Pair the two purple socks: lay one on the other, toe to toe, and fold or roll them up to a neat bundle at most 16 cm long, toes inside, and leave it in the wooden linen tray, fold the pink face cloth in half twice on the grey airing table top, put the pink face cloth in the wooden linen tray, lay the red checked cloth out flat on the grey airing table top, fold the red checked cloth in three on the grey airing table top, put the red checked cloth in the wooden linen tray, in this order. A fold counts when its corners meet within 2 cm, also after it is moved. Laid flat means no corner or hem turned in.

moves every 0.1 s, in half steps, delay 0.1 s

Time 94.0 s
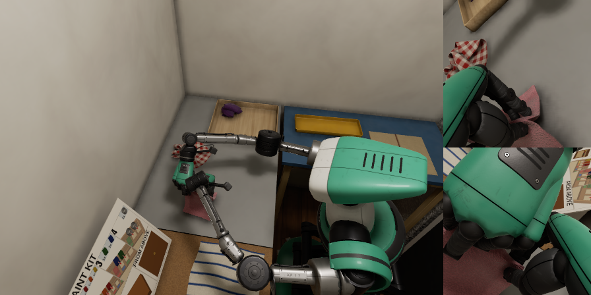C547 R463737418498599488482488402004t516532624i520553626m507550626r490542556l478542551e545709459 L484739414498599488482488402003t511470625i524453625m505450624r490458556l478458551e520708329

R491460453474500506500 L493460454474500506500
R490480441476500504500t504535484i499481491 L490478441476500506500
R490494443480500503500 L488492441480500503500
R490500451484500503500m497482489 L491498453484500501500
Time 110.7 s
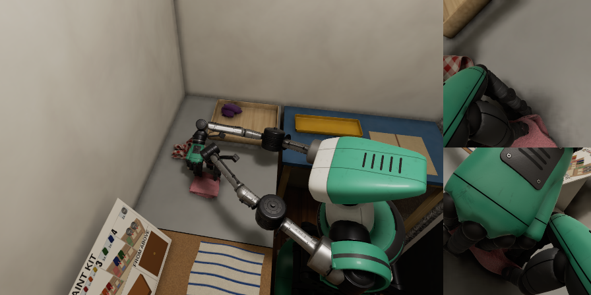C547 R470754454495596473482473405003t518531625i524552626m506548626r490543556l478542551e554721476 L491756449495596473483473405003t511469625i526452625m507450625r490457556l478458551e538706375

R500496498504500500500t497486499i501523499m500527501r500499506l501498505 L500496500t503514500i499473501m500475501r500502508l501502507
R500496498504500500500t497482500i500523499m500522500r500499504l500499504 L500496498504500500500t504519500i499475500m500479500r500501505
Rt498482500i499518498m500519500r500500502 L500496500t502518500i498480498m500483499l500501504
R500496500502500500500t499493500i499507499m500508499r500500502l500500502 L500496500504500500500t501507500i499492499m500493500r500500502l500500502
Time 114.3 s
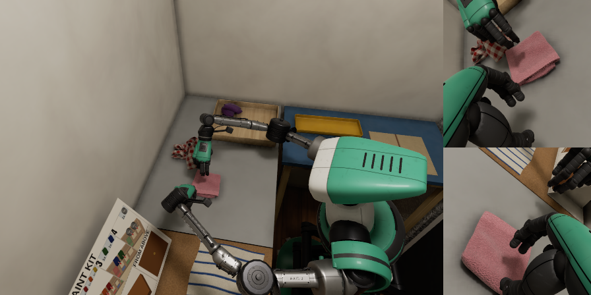C547 R481741451500600500482500402042t515518625i523575625m506575625r490540567l479539559e560716485 L466736400501600500490500401040t515481625i524426625m506425625r490460566l479461559e520703321

Rr500500499 L477506516500480496500
L475504516500478496500
L475504516500478496500
L475504518500480496500
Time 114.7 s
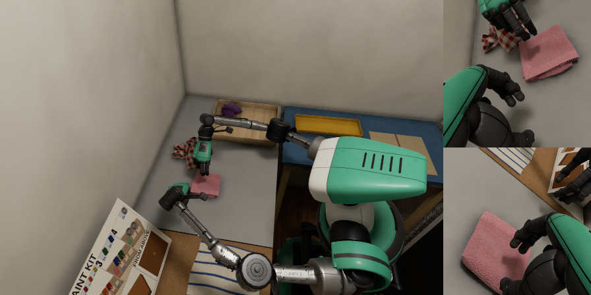C547 R480741451500600500482500402042t515518625i523575625m506575625r490540566l479539559e560716485 L461737403504600500505500400040t515481625i524426625m506425626r490460566l479461559e520703326

Rl500500501 L475506516500480496500
L475506516502478496500
L475504516502478496500
L475504516502478496500
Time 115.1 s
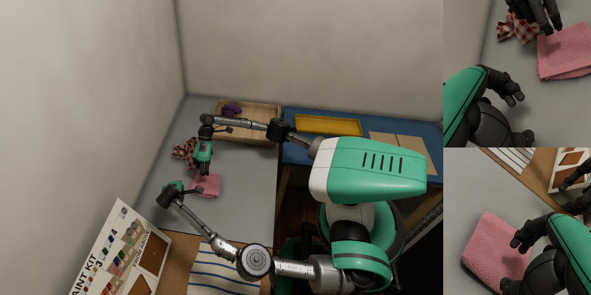C547 R480741451500600500482500402042t515518625i523575625m506575625r490540566l478539560e560716485 L456739407508600501521500402040t515481625i524426625m506425626r490460566l479461559e520703332

L475504516502478498500
L475506516502478498500
L475504516502480496500
L475504516502480496500
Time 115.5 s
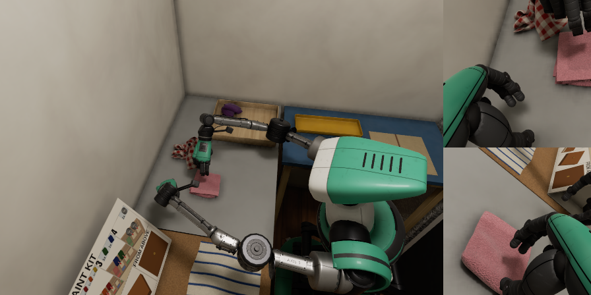C547 R480741451500600500482500402042t515518625i523575625m506575625r490540566l478539560e560716485 L449740411511599504538500407040t515481625i524426625m506425626r490460566l479461559e522702343

L477502516502482498500
L483502511502484500500
L492502507500490500500
hold
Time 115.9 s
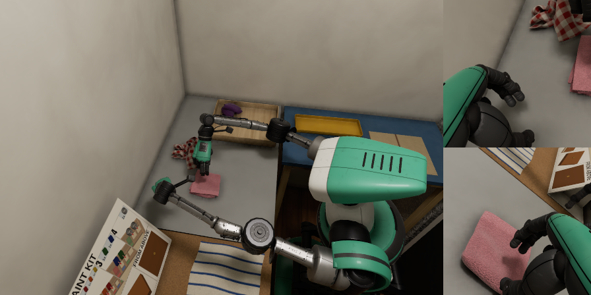C547 R481741451500600500482500402042t515518625i523575625m506575625r490540566l478539560e560716485 L446741413512599507548500412040t515481625i524426625m506425626r490460566l479461559e525702352

hold
hold
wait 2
L508506503498502502500
L523514506498502504500
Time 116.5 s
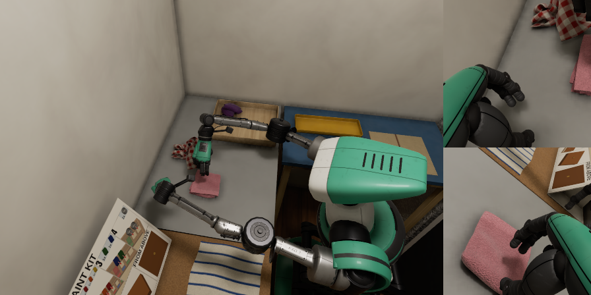C547 R480741451500600500482500402042t515518625i523575625m506575625r490540566l478539560e560716485 L446741413511599506548500412040t515481625i524426625m506425626r490460566l479461559e525702353

L530520504498502504500
L538524505496502506500
L549530511495502508500
L555534510497504508500
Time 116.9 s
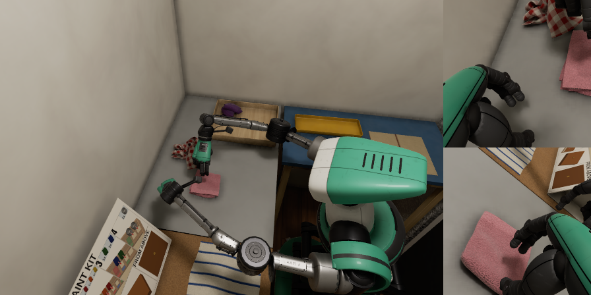C547 R480741451500600500482500402042t515518625i523575625m506575625r490540566l478539560e560716485 L452745414508600504547500412040t515481625i524426625m506425626r490460566l479461559e520705336

L555536510497504508500e499500452
L547538509496502506500
L539540509496502504500
L525538508498502502500
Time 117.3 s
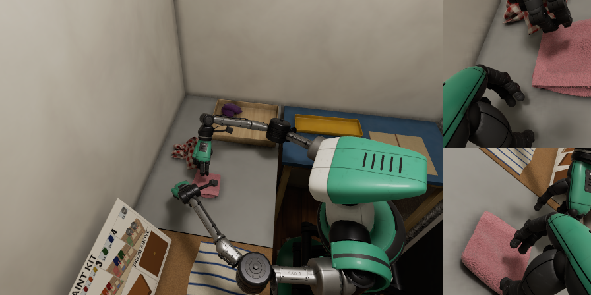C547 R480741451500600500482500402042t515518625i523575625m506575625r490540566l478539560e560715485 L462753416501600501545500411040t515481625i524426625m506425626r490460566l479461559e520705326

L513530507
L505518508
L505506512
L503500514
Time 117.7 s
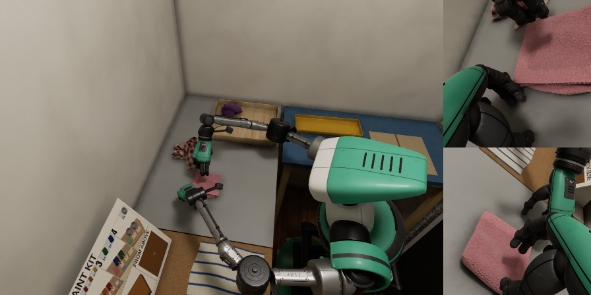C547 R480741451500600500482500402042t515518625i523575625m506575625r490540566l478539560e560716485 L466760418500600500544500410040t515481625i524426625m506425626r490460566l479461559e520708325

L505498514
L505498514
L503498514
L503498514
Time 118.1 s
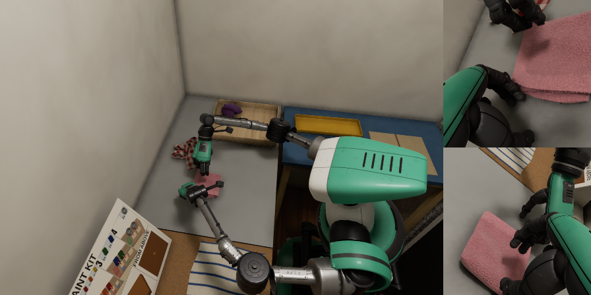C547 R480741451500600500482500402042t515518625i523575625m506575625r490540566l478539560e560716485 L467760421500600500544500410040t515481625i524426625m506425626r490460566l479461559e520708327

L503498512
L500496500
L495492484
L486480475
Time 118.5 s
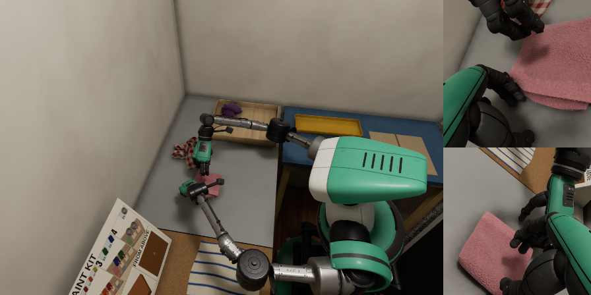C547 R480741451500600500482500402042t515518625i523575625m506575625r490540566l478539560e560716485 L467760423500600500544500410040t515481625i524426625m506425626r490460566l479461559e520708328

L478470473
L472462476502500498500
L464460478504500494500e501486510
L457460485503500490500
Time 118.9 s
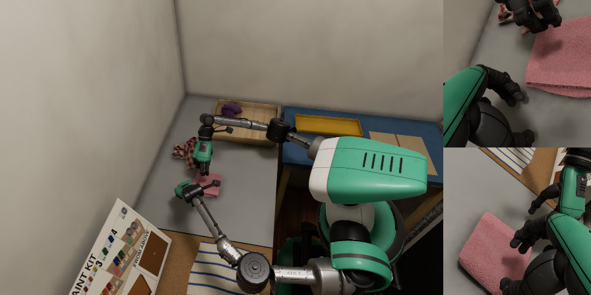C547 R480741451500600500482500402042t515518625i523575625m506575625r490540566l478539560e560716485 L463754418501600500544500410040t515481625i524426625m506425626r490460566l479461559e520707327

L449458490505500488500
L451464493507500487500
L460470495507500489500
L476482496504500494500
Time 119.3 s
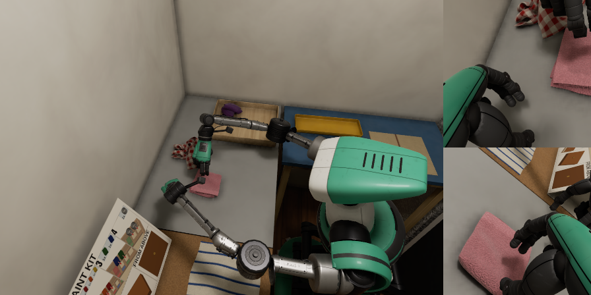C547 R480741451500600500482500402042t515518625i523575625m506575625r490540566l478539560e560715485 L453746415510599504544500410040t515481625i524426625m506425626r490460566l479461559e521705338

R502498500
L498498498
hold
hold
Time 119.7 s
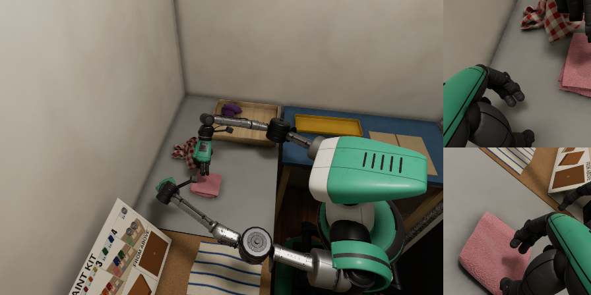C547 R481741451500600500482500402042t515518625i523575625m506575625r490540566l478539560e561716485 L450744415513599506544500410040t515481625i524426625m506425626r490460566l479461559e522704346

R502498506500508500500 Lt500501500i500498501m500499500
R507494510500518500500 Lt500507500i500493501m500493500
R511492513500526502500 Li500493500
R513492515500532502500 L504500504
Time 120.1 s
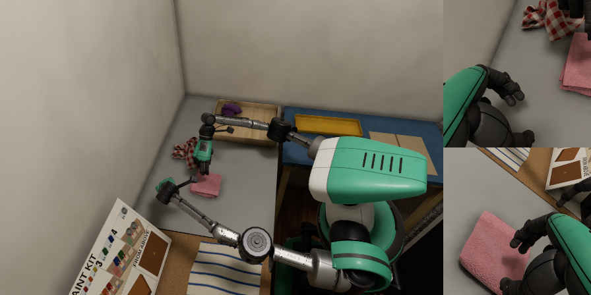C547 R481741453500600500473500404042t515518625i523575625m506575625r490540566l478539560e564716489 L449744415513599506544500410048t515484625i524421626m506422626r490460566l479461559e522704346

R513490517500534500500 L513506519500504502500
R513490517500534500500t500499500i500501500m500501500 L523514536498506506500
R511492517500534500500 L527518544497508508500
R513492517500536500500 L527518544497508508500
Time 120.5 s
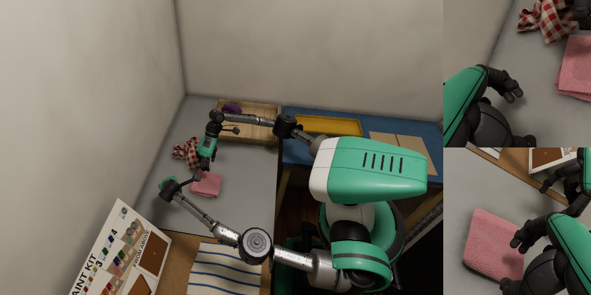C547 R484739456500600500453500412042t515518625i523575625m506575625r490540566l478539560e570717494 L452745419511599505542500409054t515488625i524418625m506419626r490460566l479461559e522705345

R513490517500536500500 L529518546499508508500
R513490517500534500500 L529518546499510508500
R513490517500534500500e534488522 L529518546497510508500
R513492519500536500500 L527520544497508508500
